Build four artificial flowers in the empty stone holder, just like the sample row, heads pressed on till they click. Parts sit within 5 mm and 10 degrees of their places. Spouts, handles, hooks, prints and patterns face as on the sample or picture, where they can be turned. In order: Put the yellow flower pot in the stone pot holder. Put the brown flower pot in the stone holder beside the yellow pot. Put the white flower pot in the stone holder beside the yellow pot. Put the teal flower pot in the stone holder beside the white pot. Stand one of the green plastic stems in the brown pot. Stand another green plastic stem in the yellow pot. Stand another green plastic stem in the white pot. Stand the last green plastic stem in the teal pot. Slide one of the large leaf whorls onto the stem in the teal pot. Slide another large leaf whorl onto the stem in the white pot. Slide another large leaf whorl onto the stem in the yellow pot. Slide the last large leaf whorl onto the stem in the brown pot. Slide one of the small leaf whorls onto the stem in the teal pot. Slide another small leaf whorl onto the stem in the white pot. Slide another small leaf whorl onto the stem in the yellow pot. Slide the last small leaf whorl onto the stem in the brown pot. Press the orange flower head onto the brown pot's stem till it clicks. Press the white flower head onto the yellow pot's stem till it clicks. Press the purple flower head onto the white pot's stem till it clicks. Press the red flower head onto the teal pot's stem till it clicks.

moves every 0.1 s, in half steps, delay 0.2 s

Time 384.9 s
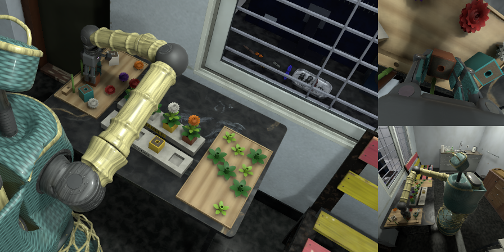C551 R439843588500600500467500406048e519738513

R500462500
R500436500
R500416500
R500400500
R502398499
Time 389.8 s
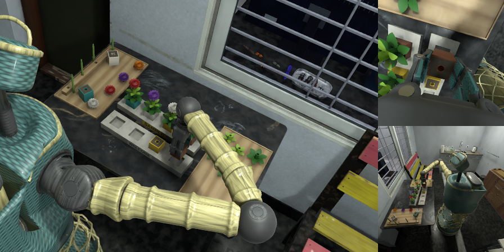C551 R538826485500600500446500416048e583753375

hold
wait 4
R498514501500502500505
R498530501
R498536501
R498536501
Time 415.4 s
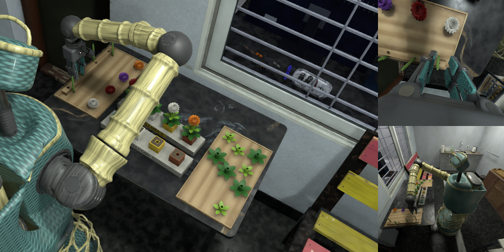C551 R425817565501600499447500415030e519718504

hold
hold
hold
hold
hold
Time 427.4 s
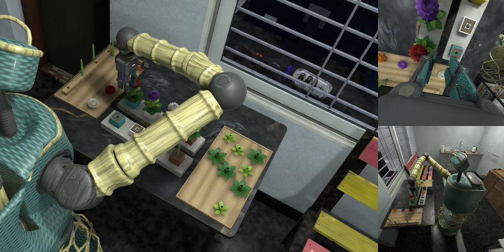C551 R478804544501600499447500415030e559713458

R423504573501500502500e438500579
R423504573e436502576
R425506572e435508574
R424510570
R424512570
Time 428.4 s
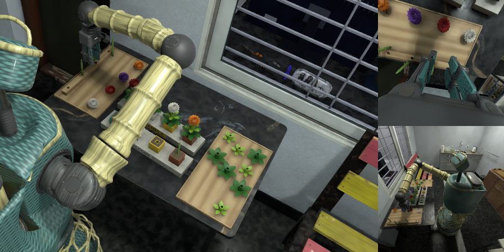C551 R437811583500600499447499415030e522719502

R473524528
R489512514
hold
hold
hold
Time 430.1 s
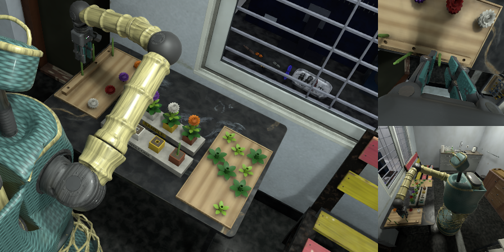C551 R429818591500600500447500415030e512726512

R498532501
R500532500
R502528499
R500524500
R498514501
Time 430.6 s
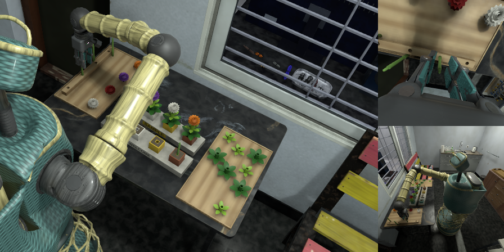C551 R429827591500600500447500415030e511730514

hold
hold
R499498498500500500470
hold
hold
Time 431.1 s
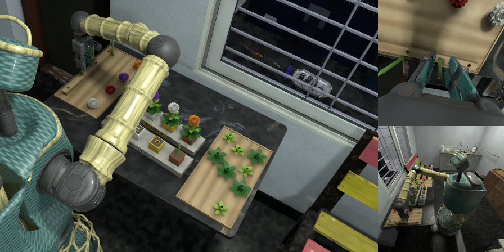C551 R429830591500600500447500415030e511732515

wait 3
R500500500
hold
hold
R500484500
R500466500
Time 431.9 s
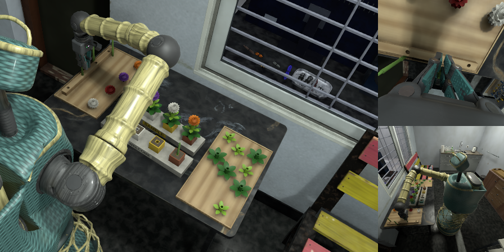C551 R429830591500600500447500415007e511732515

R500446500
R503438497
R513448485500500500500
R529462471
R548476451
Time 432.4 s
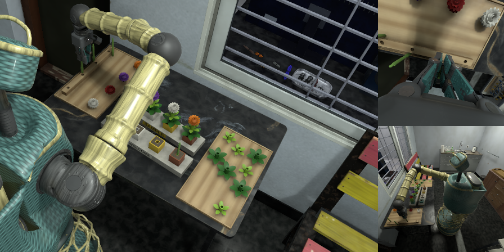C551 R429820591500600500447500415007e512727512

R564484438
R568488429
R570490428
R570492428
R570494428
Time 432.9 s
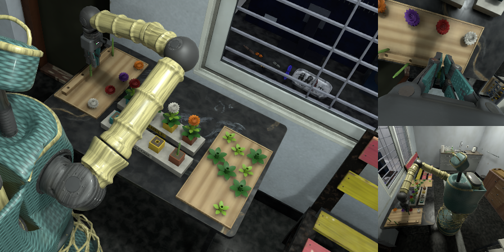C551 R442813577500600501447501415007e527720500

R572496427
R572496427
R572496427
R573494429
R572494427
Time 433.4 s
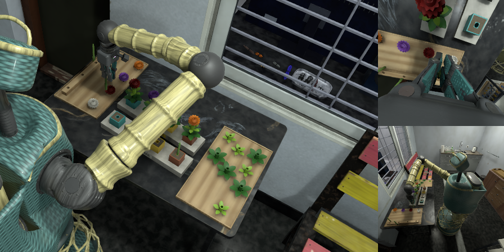C551 R462811557500600501447500415007e546716480

R572496427
R572494427
R572494427
R573496429
R571494430499500498500
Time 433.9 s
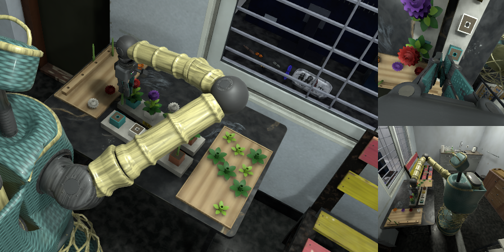C551 R481810536499600501447500415007e563717455

R572496427
R572494427
R572496427
R570498428
R568502431
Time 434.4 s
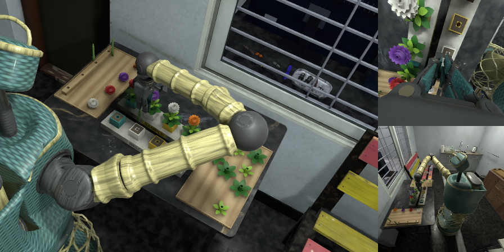C551 R501808516500600501447501415007e575722426

R562504438
R549506453e515540427
R530508471e510528454
R514506487e503514483
hold
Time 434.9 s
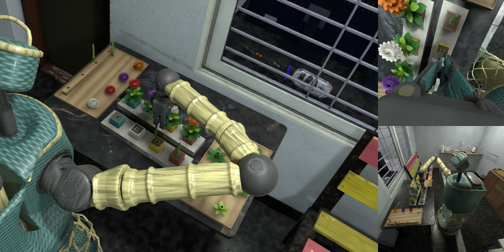C551 R518809499499600501447501415007e581733398

hold
hold
hold
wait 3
R500510500
R500518500
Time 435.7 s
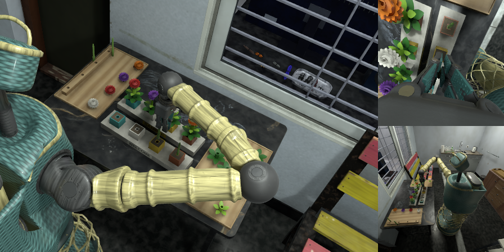C551 R519810497500600500447500415007e582734396

R500520500
R500518500
R498518501
R498518501
R500526500
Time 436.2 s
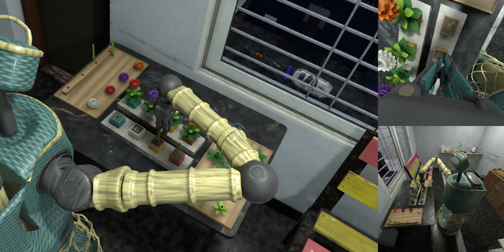C551 R520814497500600500447500415007e582736396

R500532500
R500534500
R500532500
R497526499
R498518501
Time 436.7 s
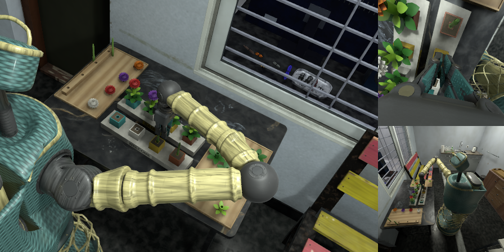C551 R520821497500600500447500415007e583738398

R500508500
hold
hold
R500508500499500498523
hold
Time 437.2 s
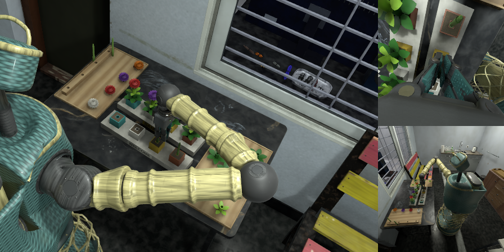C551 R519824497499600501447500415007e583739399

hold
hold
hold
hold
hold
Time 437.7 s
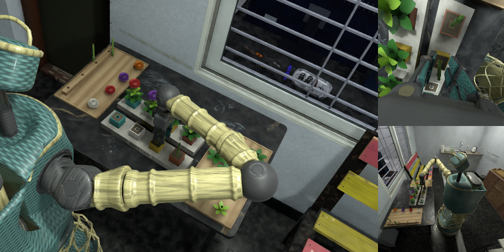C551 R520826497500600500447500415030e583739399

R500482500
R498460501
R498434501
R495416504e493478485
R486416517
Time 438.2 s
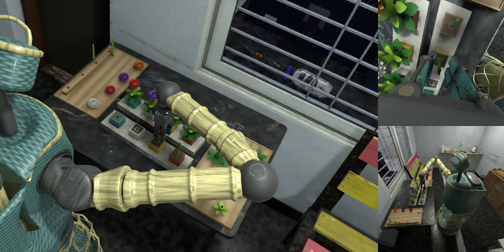C551 R520820497500600500447500415030e583737398

R473428537
R456454562
R445478581
R439496588
R439504588501500502500
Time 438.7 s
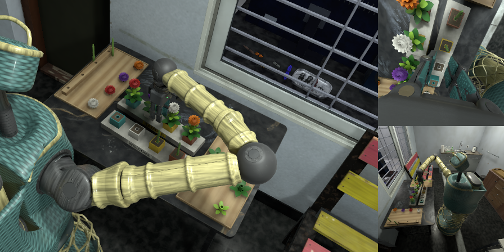C551 R513801507501600500447500415030e579726406

R439504588e467478610
R439506588
R440506589
R440506589
R439506588
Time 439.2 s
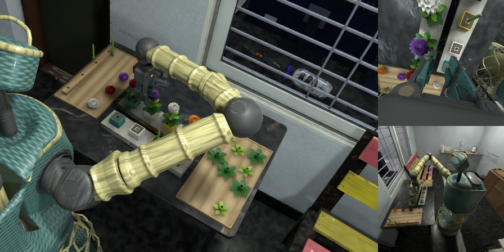C551 R496802531500600499447500415030e570716437

R439506588
R439506588
R439506588
R442506589
R441506587
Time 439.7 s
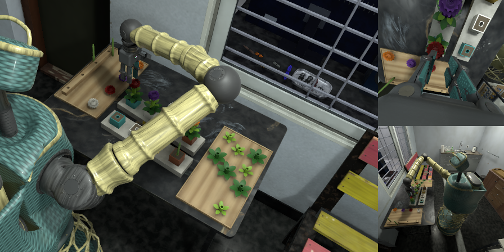C551 R480803556500600499447500415030e555714465

R441506587
R439506588
R440506589
R442506589
R443508586
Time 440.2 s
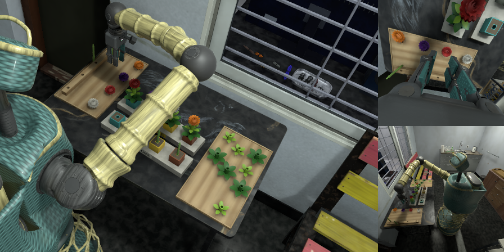C551 R464805580500600500447500415030e538716488

R443512586
R443522586
R444532585
R448540579
R455542569
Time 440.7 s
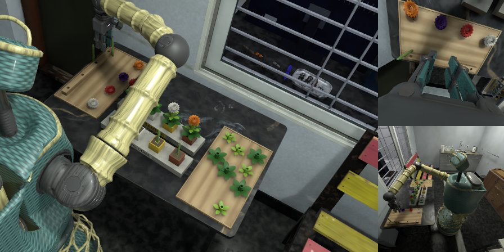C551 R448808604500600499447500415030e518724508

R467536553
R480526533
R494514516
R500504504
hold
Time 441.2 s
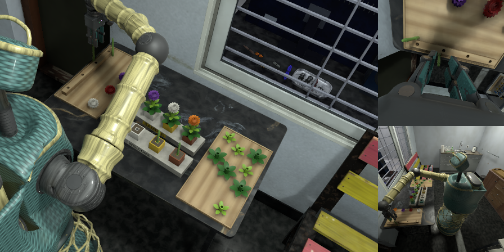C551 R438817619500600500447500415030e502735520

hold
hold
hold
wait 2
R500510500
R498522501
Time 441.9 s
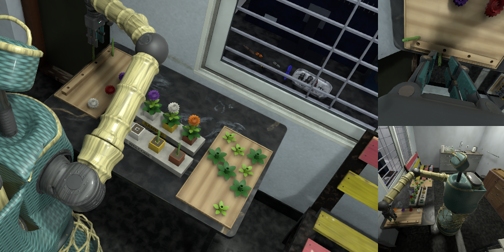C551 R438817619500600501447501415030e501735520

R498530501
R498530501
R498532501
R498532501
R500528500
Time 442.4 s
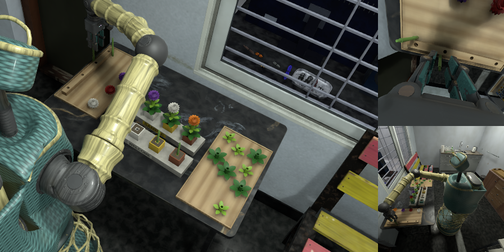C551 R438824620500600500447501415030e501738521

R500524500
R499514498
hold
hold
R500500500498500501470
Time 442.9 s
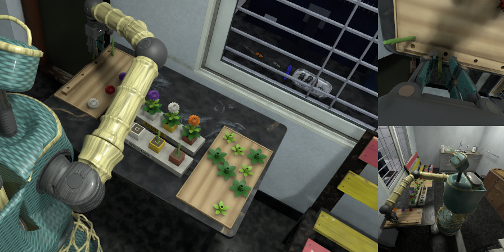C551 R438830620500600500447501415030e501742522

R500500500
R500500500500500500500
hold
hold
hold
hold
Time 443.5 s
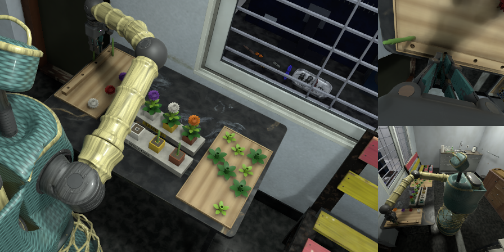C551 R438830620500600500447500415007e501742522

hold
R500482500
R500464500
R500444500
R500436496
R512444479
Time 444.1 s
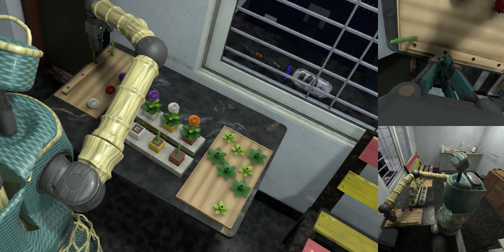C551 R438825620500600500447500415007e501741522

R525460458
R539468436
R547474416
R551478410
R552482408e574458437
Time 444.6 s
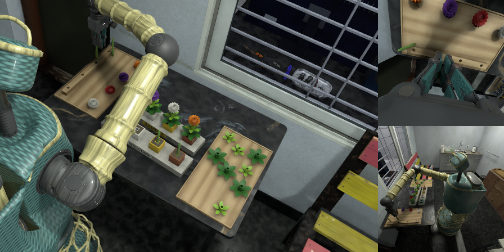C551 R444813608500600501447501415007e510730514

R553484410
R553484410
R552486408
R552484408
R552484408
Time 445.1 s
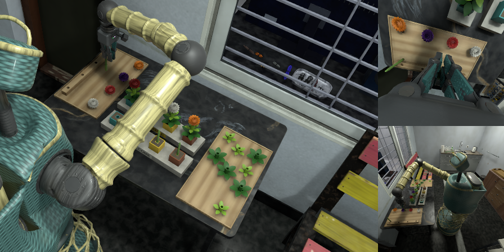C551 R458808583500600501447501415007e531719496

R553484410
R553484410
R552484408
R552486408
R553490410
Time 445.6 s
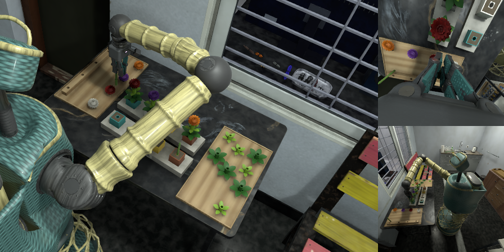C551 R472803557500600501447501415007e549713474

R553494410
R552500408
R552508408
R553516410
R550524417499500498500
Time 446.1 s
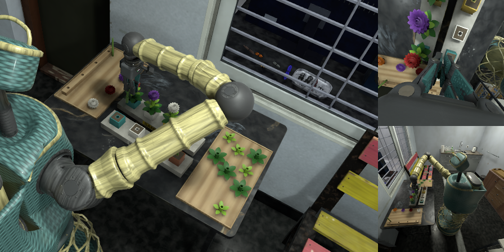C551 R486802532499600501447500415007e563713448

R544530424
R531528444
R521522464
R509512485
hold
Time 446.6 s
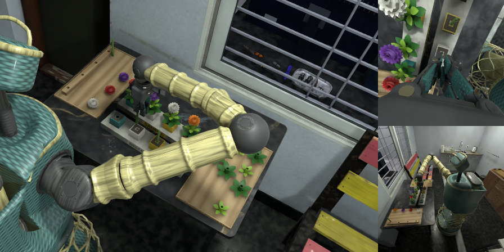C551 R497809512500600501447501415007e574719426

R500500500
R500500500
hold
hold
hold
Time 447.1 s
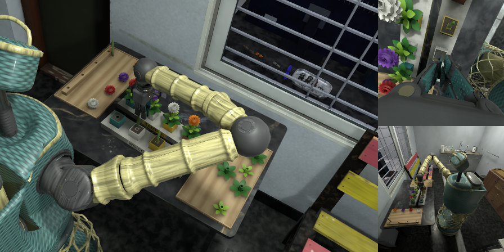C551 R498810511500600500447500415007e575720424

hold
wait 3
R498510501
R498518501
R498520501
R498518501
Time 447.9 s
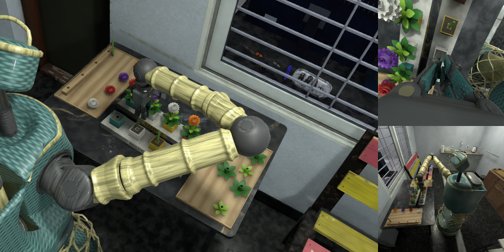C551 R498811511500600500447500415007e575721424

R500518500
R500518500
R499526498e506516508
R498532501e509518509
R500534500
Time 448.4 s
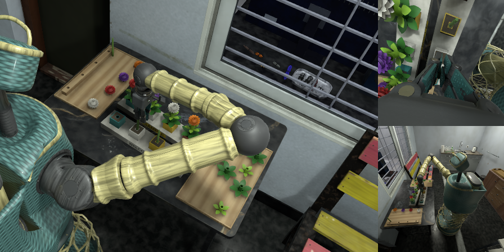C551 R498817511500600500447500415007e575722426

R500532500
R500526500
R500518500
R500510500
hold
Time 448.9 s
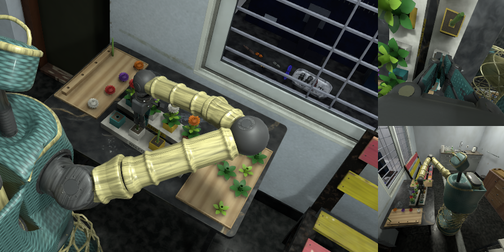C551 R498825511500600500447500415007e576726429

hold
R500506500500500500523
hold
hold
hold
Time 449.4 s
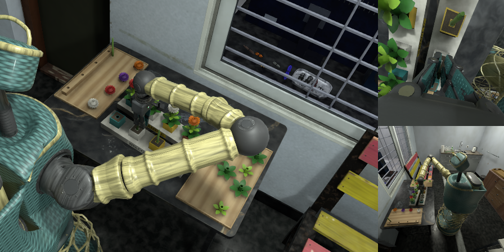C551 R498825511500600501447500415019e576727429

R498498501
hold
hold
R500482500
R498462501
R498438501
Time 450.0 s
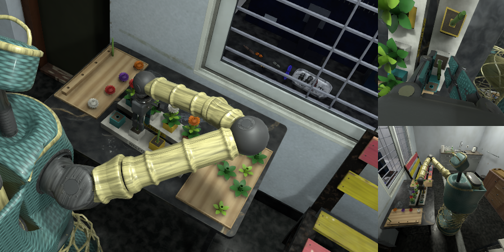C551 R498826511500600501447500415030e576727429

R499420503
R492418517
R486426537e481468520
R477450565e474474554
R471476586
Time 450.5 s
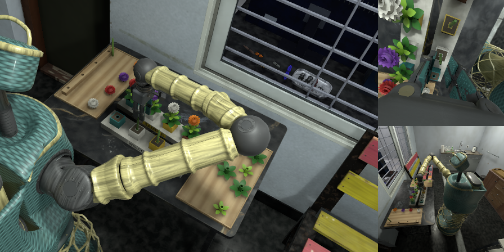C551 R497808512500600501447501415030e574719425

R467496597
R466504599500500500500
R466508597
R467506597
R467506597
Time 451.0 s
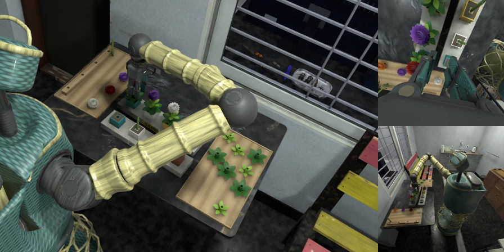C551 R490802535500600500447500415030e565714446

R467506597
R467508597
R466508597
R466508597
R467506597
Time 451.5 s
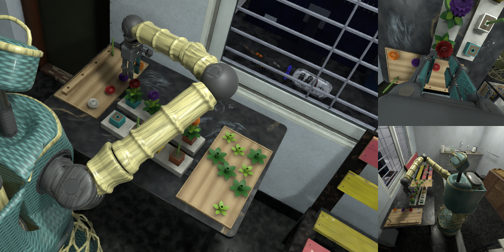C551 R482803562500600500447500415030e552714470

R468506598
R468506598
R467508597
R467508597
R469512596
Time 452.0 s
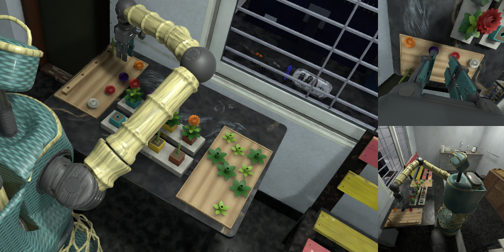C551 R473804589500600499447500415030e537720492

R469516596
R469524596
R470532593
R473540585
R475542575
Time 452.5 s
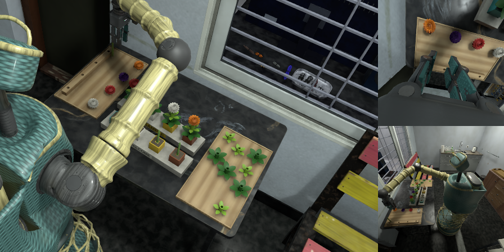C551 R465808616500600499447499415030e518730511

R482536557
R488526536502500499500
R497512517
hold
hold
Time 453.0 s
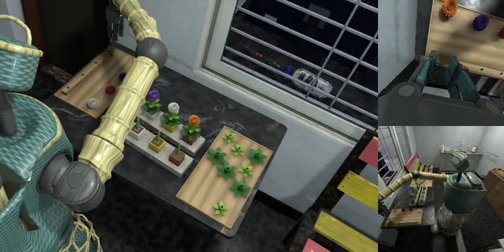C551 R459817634500600499447499415030e501743523

R500500500
hold
hold
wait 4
R500510500
R498522501
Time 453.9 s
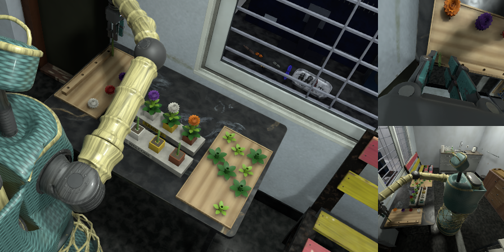C551 R459817635500600500447500415030e500744523

R498530501
R498532501
R497532499
R499530498
R500528500
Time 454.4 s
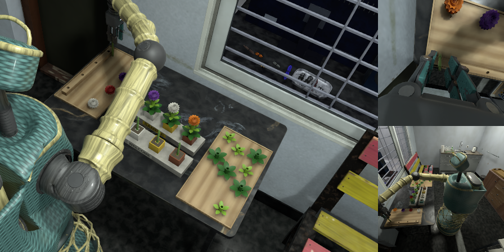C551 R459824635500600500447500415030e500747524

R500524500
R500514500
R500504500
hold
R499500498500500500470
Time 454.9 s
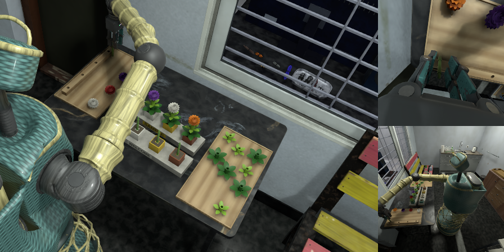C551 R459830635500600500447500415030e501751524

hold
hold
hold
hold
hold
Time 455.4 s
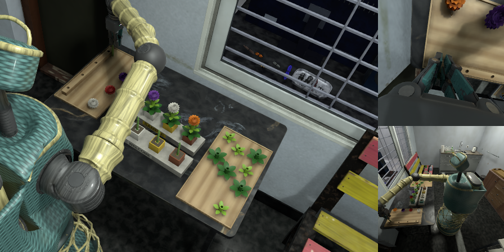C551 R458830635500600500447500415007e501751524

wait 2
R500482500
R500464500
R500446500
R500438496
R503444479
R508460455
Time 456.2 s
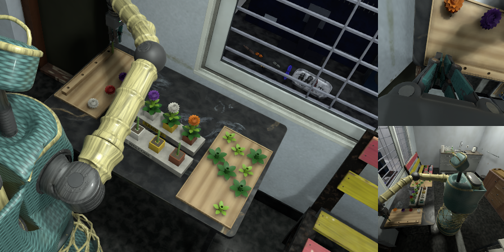C551 R458823635500600500447500415007e501747524

R514472430
R517478408e579444446
R518482399e578444440
R517484398
R517488398
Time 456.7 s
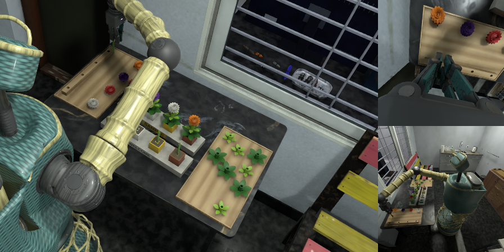C551 R461813620501600501447501415007e514734514

R519490397
R519488397
R519488397
R519490399
R519490399
